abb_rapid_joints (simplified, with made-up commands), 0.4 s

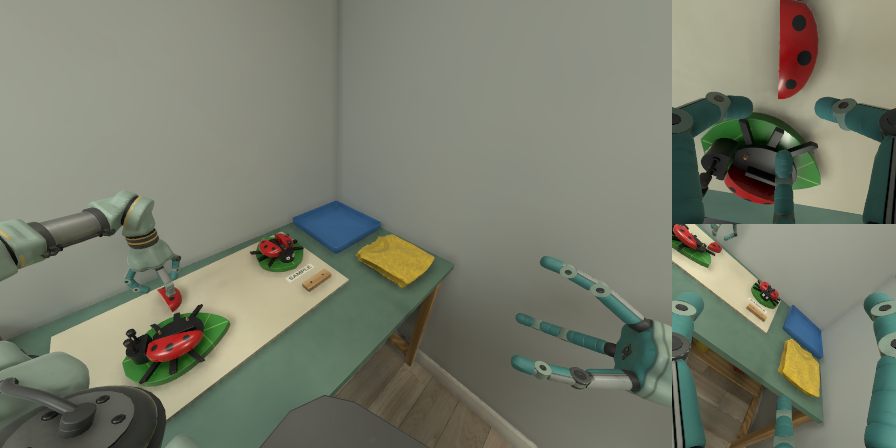R joints 33 53 -18 126 -81 57 -149, 426 -118 293, 23 97 -12, 96 -20 18, 142, tips 0 -82 147, 71 41 147, -71 41 147. L joints 57 100 -67 87 -119 102 -22, 266 675 103, -7 3 -100, 93 37 -5, 61, tips 0 38 141, 34 -19 140, -34 -19 140. Torso joints 267. Base. Camera 103 43 584, 75 40 -53, 47 -88 0
T_ROB_R: MoveAbsJ [32.9,52.6,-17.5,125.6,-81.1,57.5,-148.7], v10, fine, tool0;
T_ROB_R: g_MoveTo 142.1;
T_ROB_R: Set_thumb [0.0,-81.8,146.7];
T_ROB_R: Set_index [70.7,40.8,146.7];
T_ROB_R: Set_middle [-70.7,40.8,146.7];
T_ROB_L: MoveAbsJ [57.4,99.9,-67.0,87.5,-118.5,101.8,-21.5], v10, fine, tool0;
T_ROB_L: g_MoveTo 61.0;
T_ROB_L: Set_thumb [0.0,38.1,140.8];
T_ROB_L: Set_index [33.7,-18.8,140.3];
T_ROB_L: Set_middle [-33.6,-19.5,140.0];
Set_torso [266.5];
Set_base [0.0,0.0,0.0];

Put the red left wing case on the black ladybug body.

T_ROB_R: MoveAbsJ [32.8,52.6,-17.4,125.7,-81.0,57.4,-148.8], v10, fine, tool0;
T_ROB_L: MoveAbsJ [55.0,89.8,-66.9,68.2,-120.5,101.4,-6.3], v200, fine, tool0;
T_ROB_L: Set_thumb [0.0,37.8,141.1];
T_ROB_L: Set_index [33.3,-18.7,139.7];
T_ROB_L: Set_middle [-33.1,-19.2,140.0];
Set_base [0.1,0.1,0.0];
